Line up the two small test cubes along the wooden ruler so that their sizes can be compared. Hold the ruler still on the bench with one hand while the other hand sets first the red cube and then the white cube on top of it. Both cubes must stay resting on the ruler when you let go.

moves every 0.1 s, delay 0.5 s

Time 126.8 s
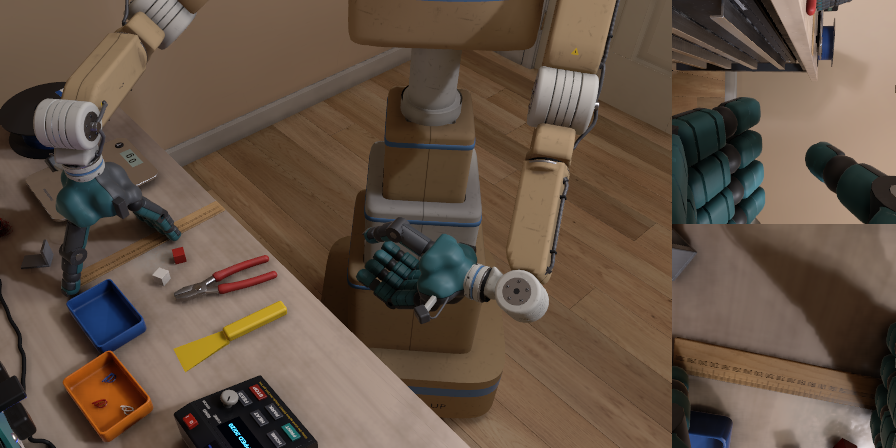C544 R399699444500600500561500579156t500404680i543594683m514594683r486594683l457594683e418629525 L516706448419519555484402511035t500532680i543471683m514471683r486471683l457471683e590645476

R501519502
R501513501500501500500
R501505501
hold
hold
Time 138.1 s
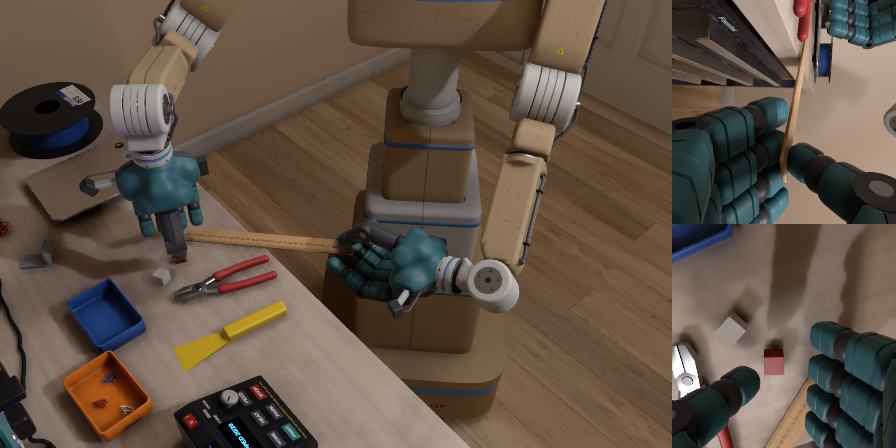C544 R426691445497600507466493594040t500466680i543531683m514531683r486531683l457531683e429639523 L503704449416519550484402510000t500515679i543493683m514493683r486493683l457493683e584646481

R502509500
R501507501
R501506501
R501503501
hold
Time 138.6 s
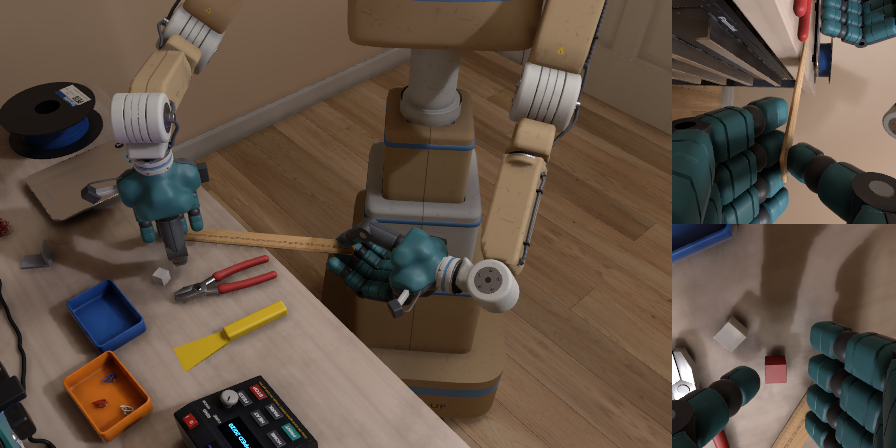C544 R426695445497600507466492594040t500466680i543531683m514531683r486531683l457531683e431640523 L503704449416519550484402510000t500515679i543493683m514493683r486493683l457493683e584646481

Rt500499500
hold
Rt500502500i500498500m500498500r500498500l500498500
Rt500508500i500492500m500492500r500492500l500492500
Rt500511500i500489500m500489500r500489500l500489500
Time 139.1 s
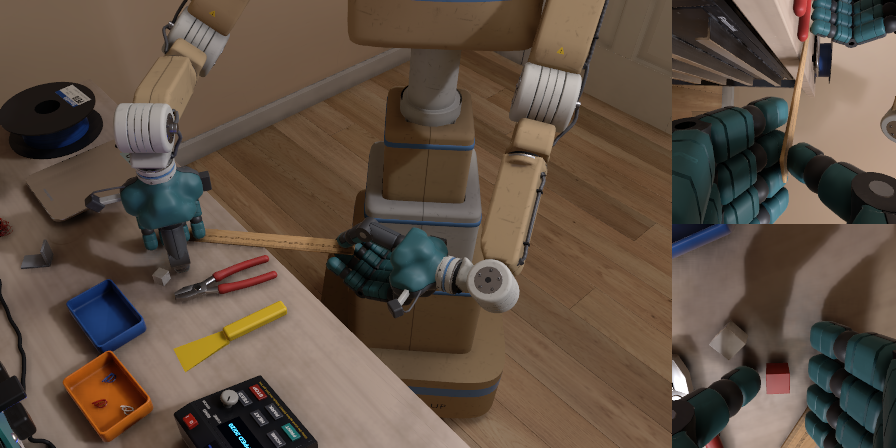C544 R426699444497600507466493594039t500466680i543531683m514531683r486531683l457531683e433642523 L503704449416519550484402510000t500515679i543493683m514493683r486493683l457493683e584646481

Rt500512500i500489500m500489500r500489500l500489500
Rt500505499i500499500m500499500r500499500l500499500
Rt500512496i500496499m500496499r500496499l500496499
Rt500519492i500492497m500492497r500492497l500492497
Rt500520492i500490497m500490497r500490497l500490497
R501496501t500517493
R501487501
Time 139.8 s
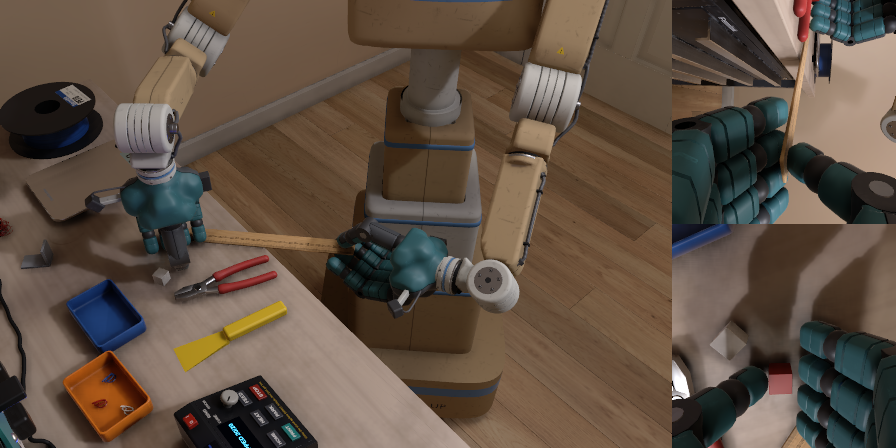C544 R426699444497600506466493594021t500474680i543521683m514521683r486521683l457521683e433642523 L503704449416519550484402510000t500515679i543493683m514493683r486493683l457493683e584646481

R502477502499501500500t500516494
R507476507499507500500
R513482514500513500500
R517490518500516500500
R517496519500518500500
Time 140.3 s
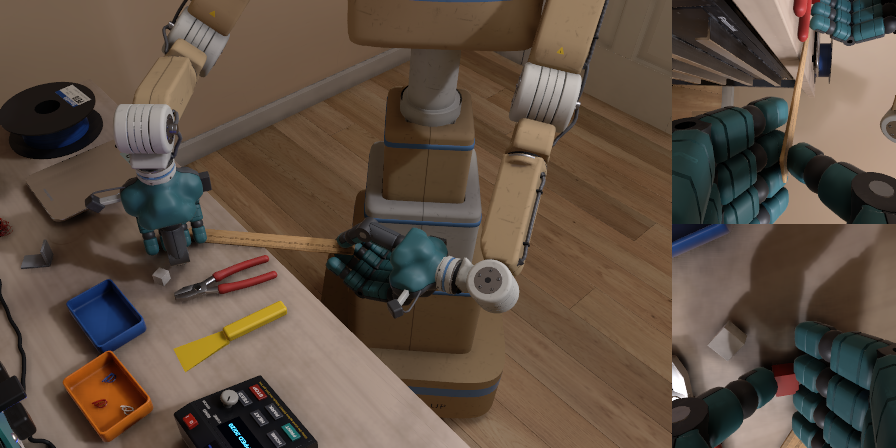C544 R426699445497600507466493594012t500481678i543519683m514519683r486519683l457519683e433642523 L503704449416519550484402510000t500515679i543493683m514493683r486493683l457493683e584646481

R518500520501518499500
R517503519501517499500
R514507515500514499500
R510511511500510499500
R505507507t500515495i500493498l500493498
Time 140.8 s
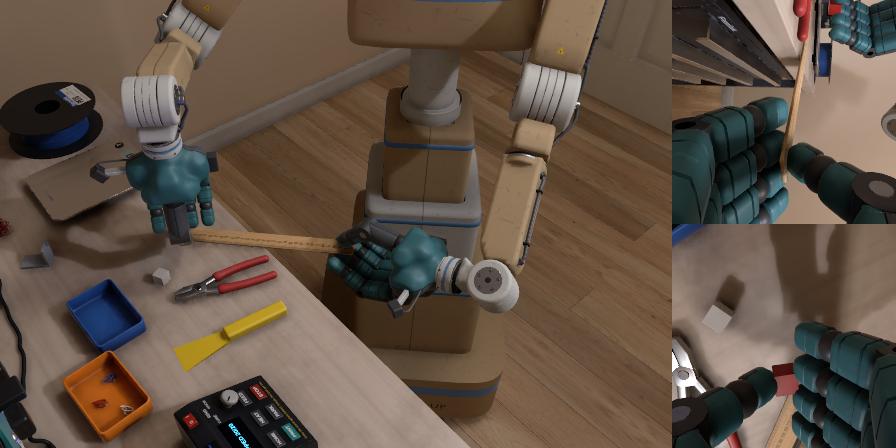C544 R431690449498600506482494598012t500481678i543519683m514519683r486519683l457519683e429640527 L503704449416519551484402510000t500515679i543493683m514493683r486493683l457493683e584646481

R502501503501501500500
hold
hold
R501502500500504500500t500513495i500494498m500493498r500493498l500494498
R500506499500507500500
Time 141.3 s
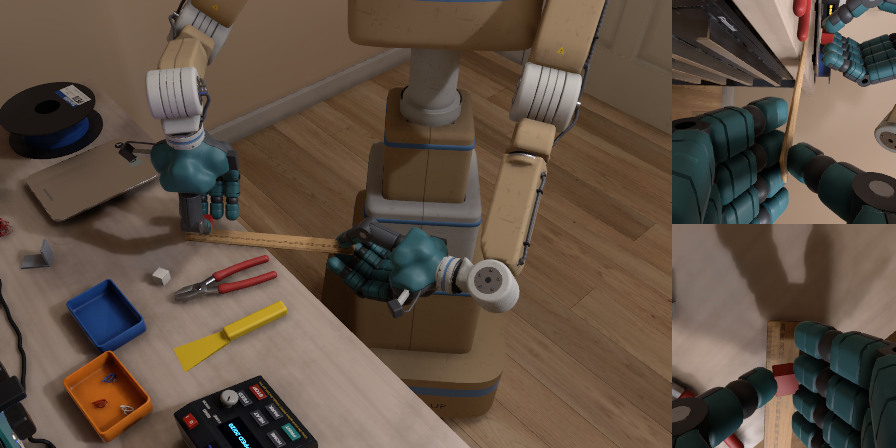C544 R438693458500600506510494599012t500481678i543519683m514519683r486519683l457519683e433643535 L503704449416519550484402510000t500515679i543493683m514493683r486493683l457493683e584646480

R500507499500507500500t500512495
R500505499499505500500
R500502499499504500500
R500501500500503501500t500511496
hold
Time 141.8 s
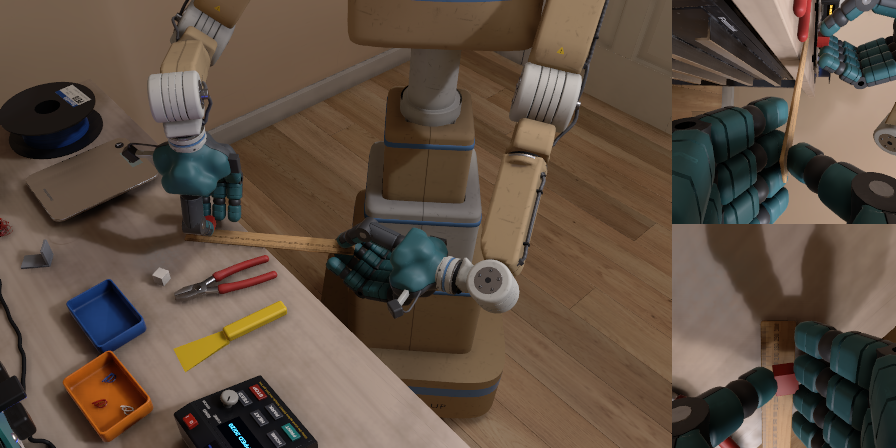C544 R438694458501600507512493599012t500481679i543519683m514519683r486519683l457519683e434644535 L503704449416519550484402510000t500515679i543493683m514493683r486493683l457493683e584646480

R501499501
hold
hold
Rt500506498i500497499m500497499r500497499l500497499
Rt500501500i500501500m500501500r500501500l500501500
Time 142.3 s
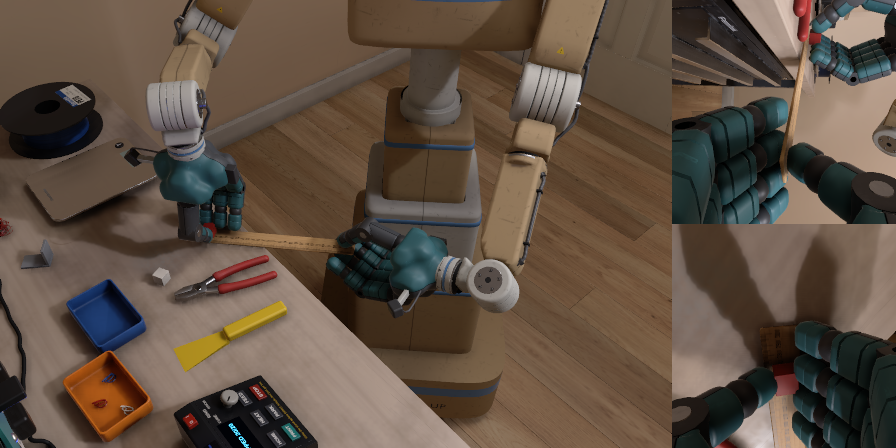C544 R438698457502600507522493597012t500481679i543519683m514519683r486519683l457519683e435645535 L503704449416519550484402510000t500515679i543493683m514493683r486493683l457493683e584646481

Rt500499500
Rt500499500i500502500m500502500r500502500l500502500
Rt500498500i500502500m500502500r500502500l500502500
Rt500497500i500503500m500503500r500503500l500503500
Rt500489500i500508500m500509500r500509500l500508500
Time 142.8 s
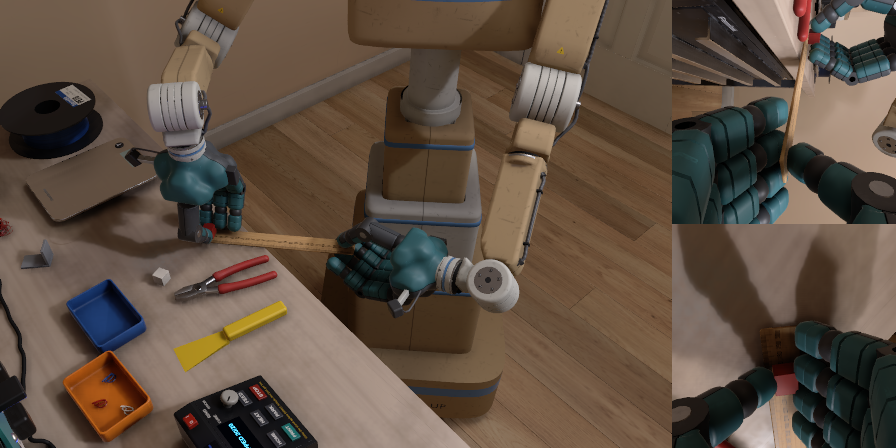C544 R438698457501600507523493597013t500480679i543519683m514519683r486519683l457519683e435645535 L503704449416519550484402510000t500515679i543493683m514493683r486493683l457493683e584646480

Rt500488501i500509500m500509500l500508500
Rl500507500
Rr500503500l500503500
hold
hold
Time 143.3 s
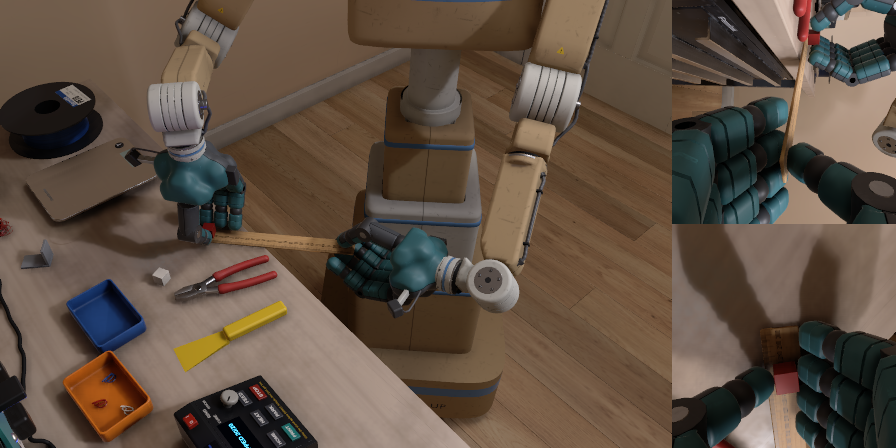C544 R438698457501600507523493597020t500477679i543523683m514523683r486523683l457523683e435645535 L503704449416519550484402510000t500515679i543493683m514493683r486493683l457493683e584646480

R501492501
R501480500
R493478490500501500500
R481487473
R472496460500501500500
R470497456500502500500
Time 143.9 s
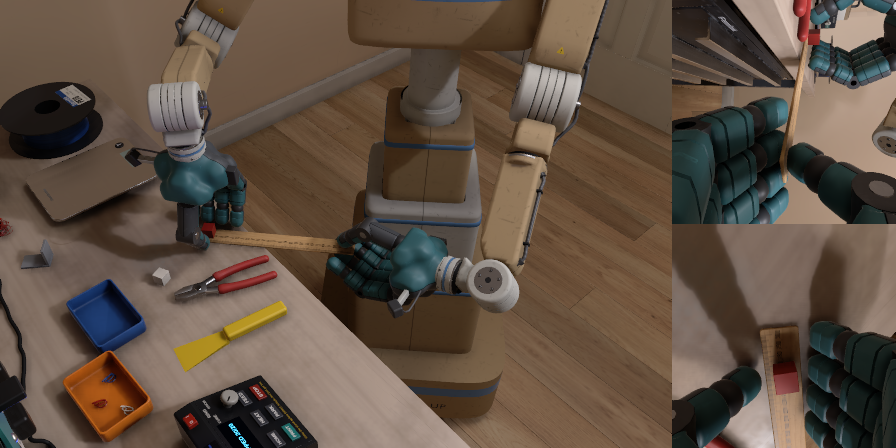C544 R438698457501600507523493597038t500467680i543531683m514531683r486531683l457531683e435645535 L503704449416519550484402510000t500515679i543493683m514493683r486493683l457493683e584646480

R472496461
R477495469499501501500
R485495481
R494496492
hold
